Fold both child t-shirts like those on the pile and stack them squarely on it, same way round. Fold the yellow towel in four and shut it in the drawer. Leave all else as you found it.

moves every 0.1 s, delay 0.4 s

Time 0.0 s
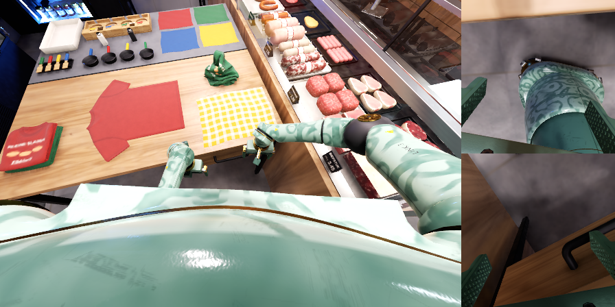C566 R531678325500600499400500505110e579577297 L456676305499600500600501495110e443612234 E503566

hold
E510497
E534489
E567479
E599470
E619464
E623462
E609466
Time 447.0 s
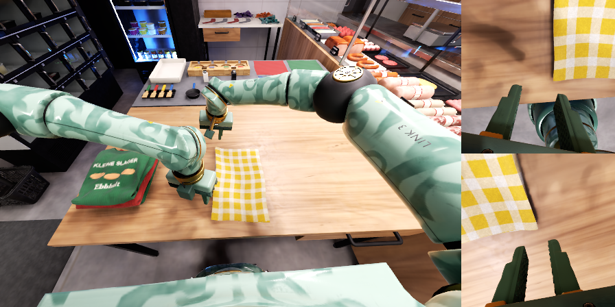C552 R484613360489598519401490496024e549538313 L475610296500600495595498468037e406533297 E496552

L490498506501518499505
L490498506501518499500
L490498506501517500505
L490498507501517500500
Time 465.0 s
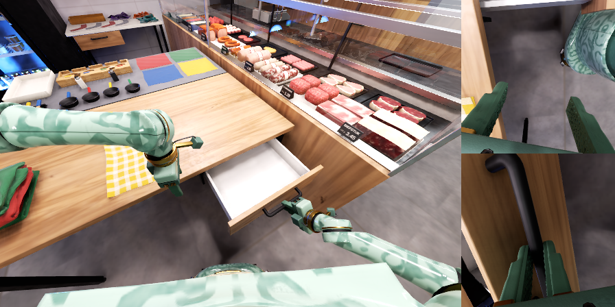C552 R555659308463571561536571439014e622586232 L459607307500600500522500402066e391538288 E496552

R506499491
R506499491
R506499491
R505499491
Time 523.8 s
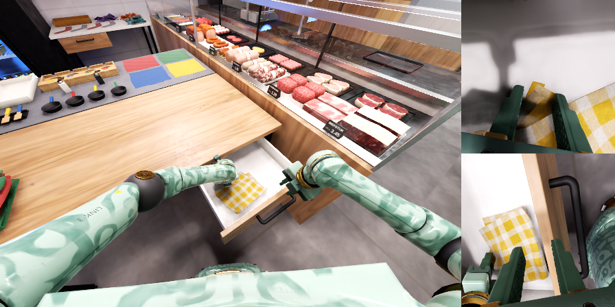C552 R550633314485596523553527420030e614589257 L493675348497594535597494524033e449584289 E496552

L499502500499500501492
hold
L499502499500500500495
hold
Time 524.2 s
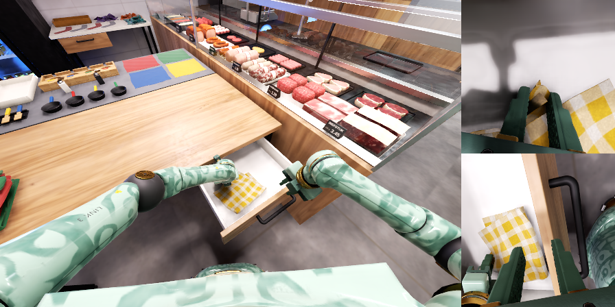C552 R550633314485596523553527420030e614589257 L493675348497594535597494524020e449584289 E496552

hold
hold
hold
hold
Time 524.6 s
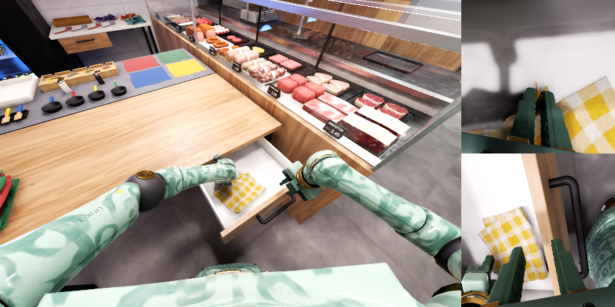C552 R550633314485596523553527420030e614589257 L493675348497594535597495524008e449584289 E496552

hold
hold
L499501499
hold
L499502500
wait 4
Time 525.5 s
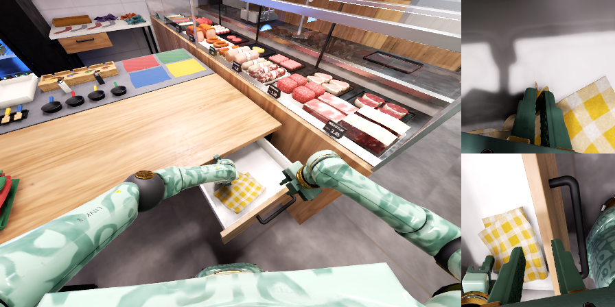C552 R550633314485596523553527420030e614589257 L493675348497594535597495524008e449584289 E496552

hold
hold
hold
hold
L499501499
hold
L499502500
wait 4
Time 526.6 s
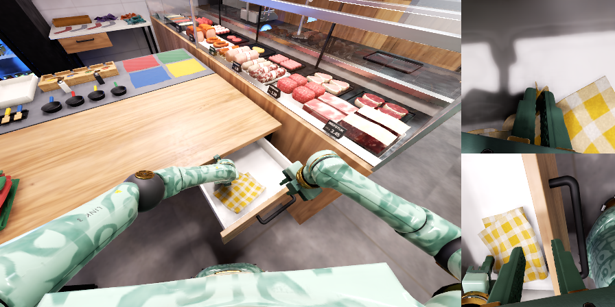C552 R550633314485596523553527420030e614589257 L493675348497594535597495524008e449584289 E496552

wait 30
R495500506497501502497
R490500514494503504500
R485501522491505505496
R481502527489506507493
R480502529488506508500
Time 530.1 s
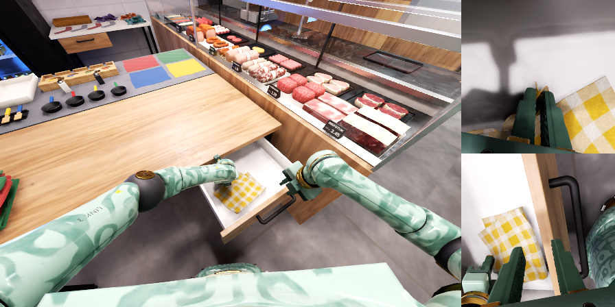C552 R549633314485596522553527419030e614589257 L493675348497594535597495524008e449584289 E496552

R481504528488506508500 L499501499
R482509526489506509500
R483516525491505511500
R485522523492504510500
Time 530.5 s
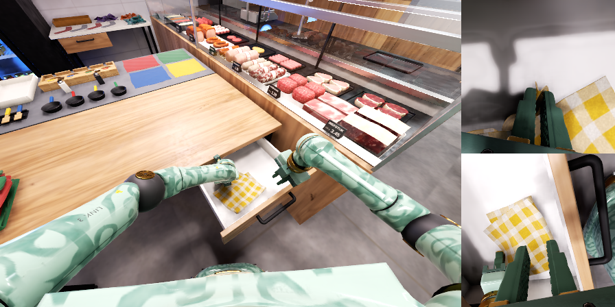C552 R542633325477597509544519412020e607592267 L493675348497594535597495524008e449584289 E496552

R487526520492504509500e471509510
R488528519493505509500
R489531516493504509500
R490531513495503507500
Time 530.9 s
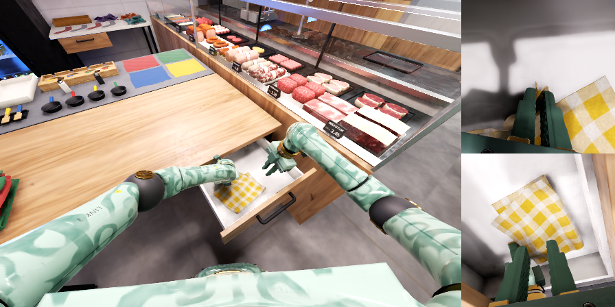C552 R534639336463593495535509407020e595593278 L493675348497594535597495524008e449584289 E496552

R489532509497503505500
R487533505498502502500
R485533500500501500500
R487526497
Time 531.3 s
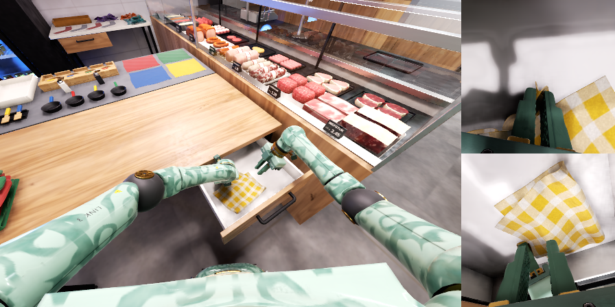C552 R529652344450586486529501404020e582595283 L493675348497594535597495524008e448584289 E496552

R490518496
R495509497
R499503499
hold
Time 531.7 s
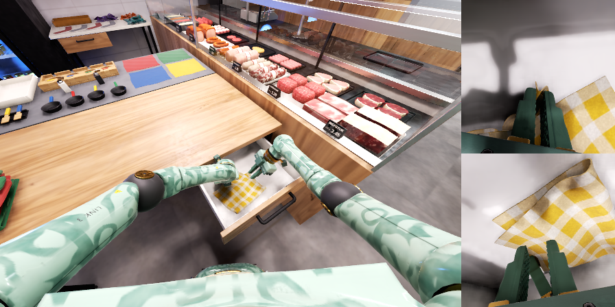C552 R523666346447583485527499404020e569594288 L493675348497594535597495524008e449584289 E496552

hold
hold
R500502500
R500505500
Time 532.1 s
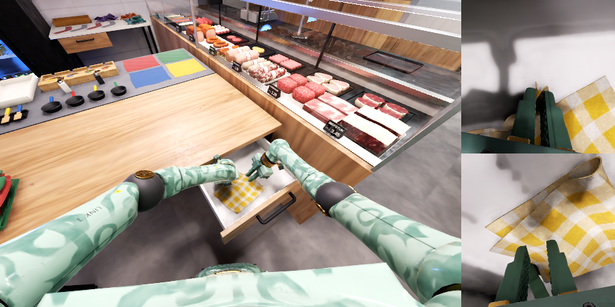C552 R521669345447584485527500404020e566595288 L493675348497594535597495524008e448584289 E496552

R499505500
R500505499
R500505500
R500505500
R500505500
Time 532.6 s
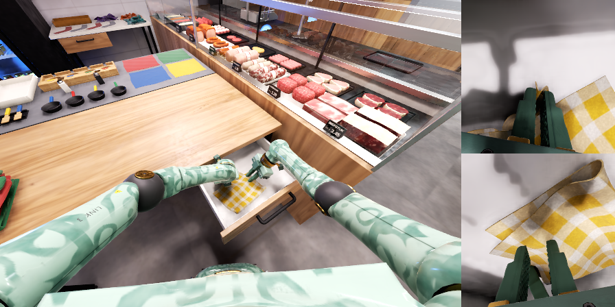C552 R521670345447584486527500404020e565595289 L493675348497594535597495524008e448584289 E496552

R500505499
R500505500
R500505500
R500505500
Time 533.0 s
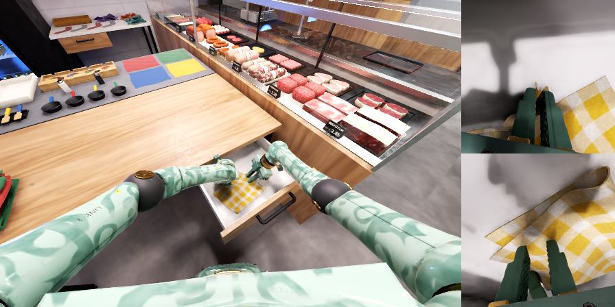C552 R521673345447584486527500404020e563594290 L493675348497594535597495524008e448584289 E496552

R500503500
R500500500 L500500500
L500500500500500500495
L500500500
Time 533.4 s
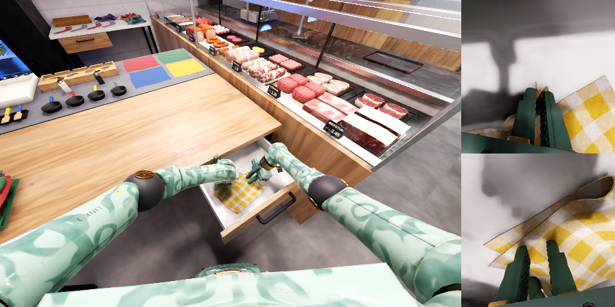C552 R521675345447584486527500404020e561592291 L493675348497594535597495524008e448584289 E496552

R500500499
hold
hold
hold
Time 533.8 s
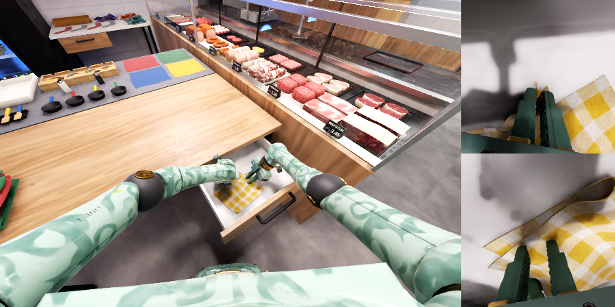C552 R521675345447584486527500404020e560591292 L493674348497594535597495524006e448584289 E496552

L498499499
L497497498
L496497498
L495497498499499501500
L495498497499497501500
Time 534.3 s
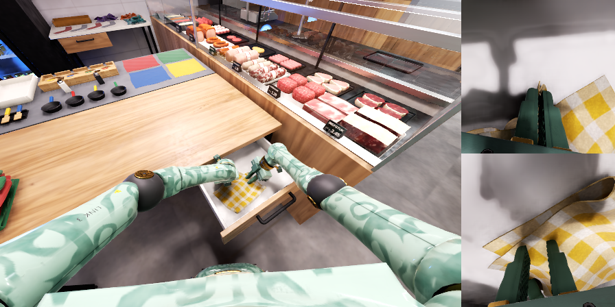C552 R521675345448584486527500404020e560592292 L493674348497594535597495524004e448584289 E496552

L495499496499495502500
L494500496499495502500
L495499496499495502500
L494499496498495502500
